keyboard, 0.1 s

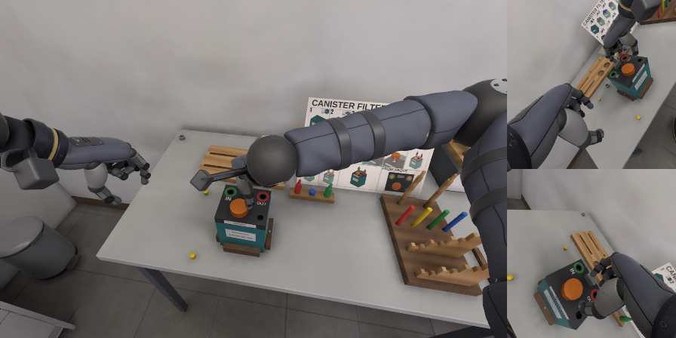R -21 410 322, 0 100 0, -32 0 95, 35, tips 15 12 124, 15 80 125, 6 44 69, -10 41 62, -22 40 57. L -236 328 267, 0 100 0, -57 0 -82, 28, tips 15 -17 124, 15 -77 125, 7 -44 74, -10 -40 66, -21 -39 59. Base. Head -6 46. Camera 621, 0 72 70, 100 0 0

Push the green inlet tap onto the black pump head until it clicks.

R> d20 f5 w11 x1 little 0 0 1
